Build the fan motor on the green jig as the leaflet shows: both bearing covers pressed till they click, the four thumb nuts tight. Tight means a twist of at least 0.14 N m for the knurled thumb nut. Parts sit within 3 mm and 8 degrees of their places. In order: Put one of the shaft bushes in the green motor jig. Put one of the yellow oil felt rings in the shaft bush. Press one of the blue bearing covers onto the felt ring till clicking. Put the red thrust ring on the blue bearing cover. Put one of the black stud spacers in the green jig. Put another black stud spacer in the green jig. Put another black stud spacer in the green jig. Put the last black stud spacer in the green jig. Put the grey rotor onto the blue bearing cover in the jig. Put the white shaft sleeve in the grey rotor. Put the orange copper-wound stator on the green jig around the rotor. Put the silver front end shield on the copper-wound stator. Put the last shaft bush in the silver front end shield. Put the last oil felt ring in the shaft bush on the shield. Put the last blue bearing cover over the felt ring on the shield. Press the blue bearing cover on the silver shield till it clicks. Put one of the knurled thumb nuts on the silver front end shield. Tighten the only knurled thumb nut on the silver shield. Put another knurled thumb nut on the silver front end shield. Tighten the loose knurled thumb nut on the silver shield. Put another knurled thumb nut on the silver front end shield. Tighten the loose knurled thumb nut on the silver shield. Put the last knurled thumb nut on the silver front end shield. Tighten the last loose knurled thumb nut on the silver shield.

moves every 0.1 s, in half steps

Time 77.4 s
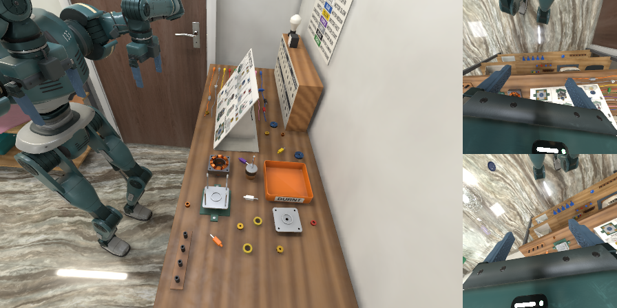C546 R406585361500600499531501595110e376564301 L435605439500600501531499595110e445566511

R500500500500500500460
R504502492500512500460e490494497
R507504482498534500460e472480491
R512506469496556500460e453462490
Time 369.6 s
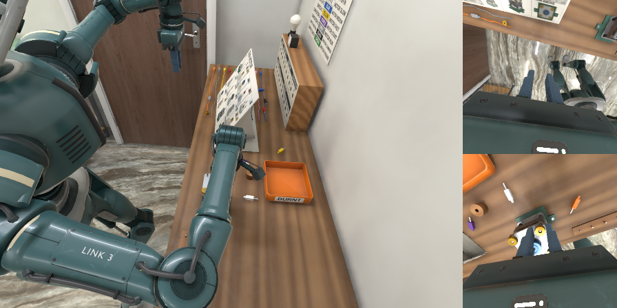C546 R506643346500600500476500403024e490595273 L460593435500600500496500400024e401561475

R500498500500390498500
R498500500500388500500
R500500500500388500500
R502500500500390498500
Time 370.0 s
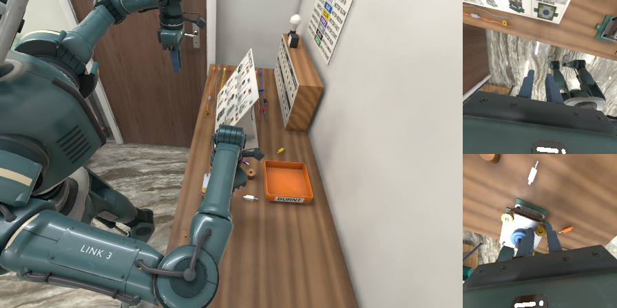C546 R506643346500600500554500416024e490593273 L460593435500600500496500400024e401561475

R500500500500390498500
R500500500500390500500
R500500500500388500500
R500500500500388498500
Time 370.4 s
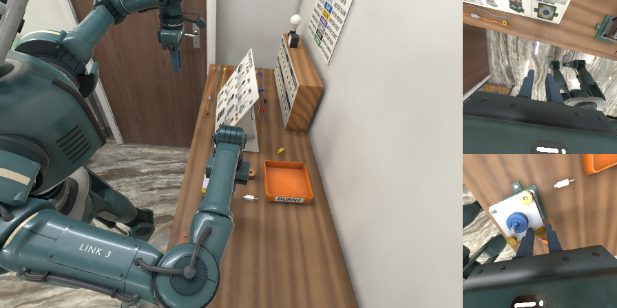C546 R506643346500600500600500492024e490591273 L460593435500600500496500400024e401561475

R500500500500390498500
R500500500498390500500
R500500500498390500500
R500500500500388500500
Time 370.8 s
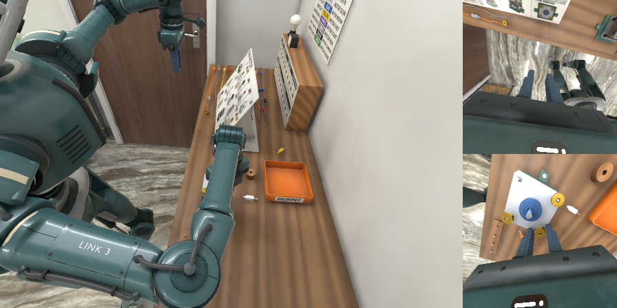C546 R506643346500600500574500567024e491589273 L460593435500600500496500400024e401561475

R500500500500388500500
R500500500500390500500
R500500500500390500500
R500500500500390498500
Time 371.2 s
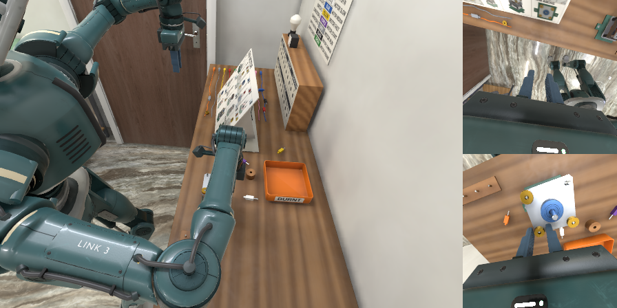C546 R506643346500600500502500600024e491588273 L460593435500600500496500400024e401561475

R500500500500388498500
R500500500500388500500
R500500500498390500500
R500500500500390498500
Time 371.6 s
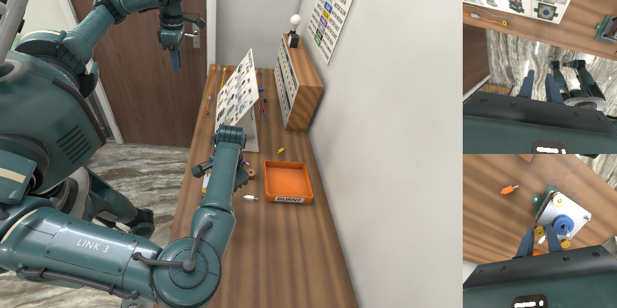C546 R506643346500600500428500569024e491586273 L460593435500600500496500400024e401561475

R500500500500396498500
R500500500500434500500
hold
R500500500500496500500
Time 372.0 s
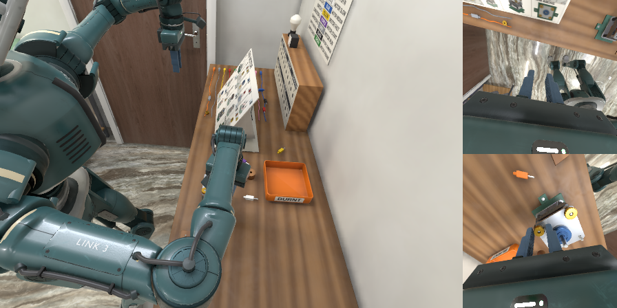C546 R506643346500600500407500536024e491586273 L460593435500600500496500400024e401561475

hold
hold
R502500500500512500483
R502500500500530500500
R500500500500562500500e500498500
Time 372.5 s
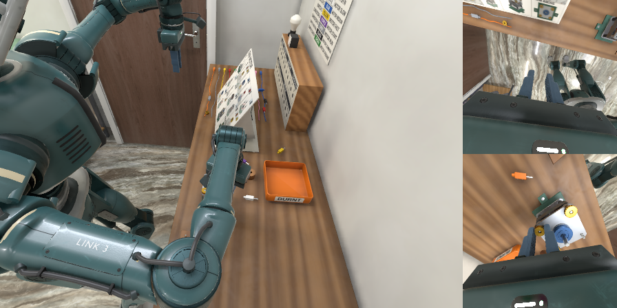C546 R506643346500600500411500545018e491586273 L460593435500600500496500400024e401561475

R498500500500592500500
R498500500500608502500
R498500500500612502500
R498500502500612502500
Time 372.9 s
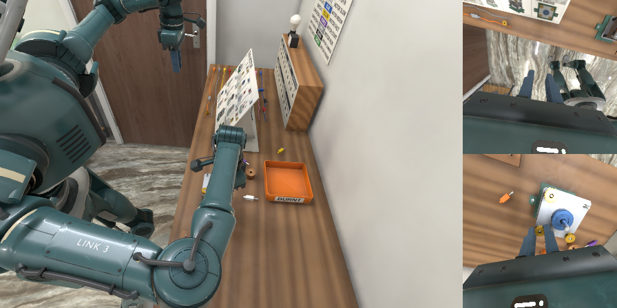C546 R506643346500600500465500594017e491586273 L460593435500600500496500400024e401561475

R498500502500610502500
R498500502502610502500
R498500502502610500500
R498500502502610500500e500500500
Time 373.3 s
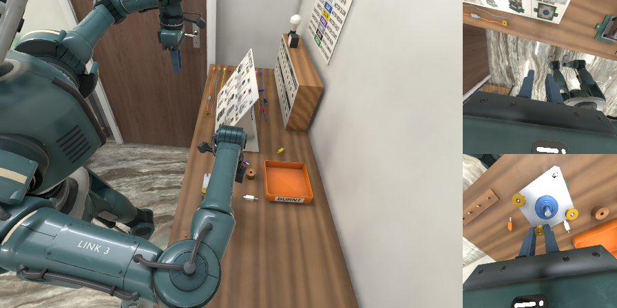C546 R506643346500600499544500590017e491588273 L460593435500600500496500400024e401561475

R498500502502612500500
R498500504502612500500
R498500504502610500500
R498500504502610500500
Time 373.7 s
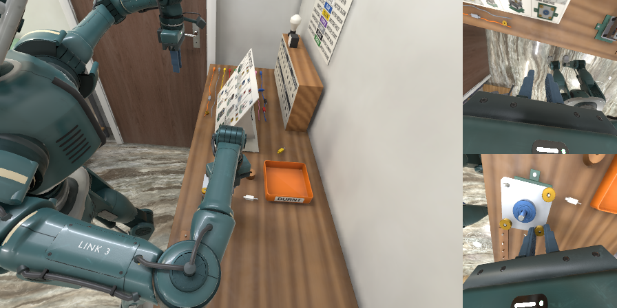C546 R506643346500600499596500529017e491589273 L460593435500600500496500400024e401561475

R498500504502612500500
R498500504502612500500
R498500504502610500500
R500500504504610500500
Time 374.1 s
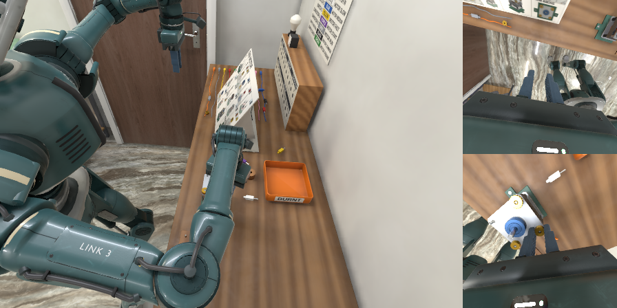C546 R506643346500600499587500450017e490591273 L460593435500600500496500400024e401561475

R500500504502610500500
R500500504502612500500
R500500504502612500500
R500500504502610500500
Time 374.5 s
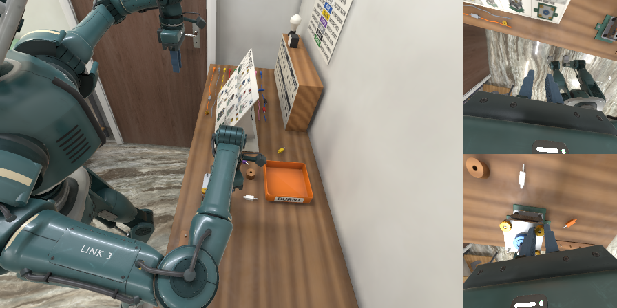C546 R506643346500600499523499403017e490593273 L460593435500600500496500400024e401561475

R500500502502610500500
R500500502502612500500e500502502
R500500502502612500500
R500500502502610500500
